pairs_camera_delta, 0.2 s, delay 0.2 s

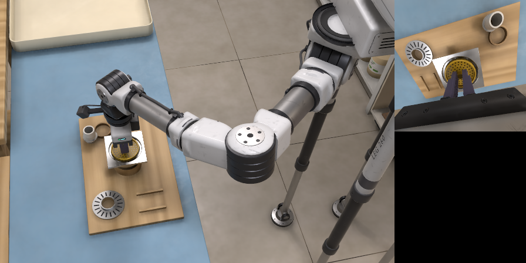R -188 37 1286, -2 60 80, -18 -79 58, 11. Base. Camera 1156, 2 -60 -80

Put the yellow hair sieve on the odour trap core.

position x=-1 y=+10 z=+14 grip=-11
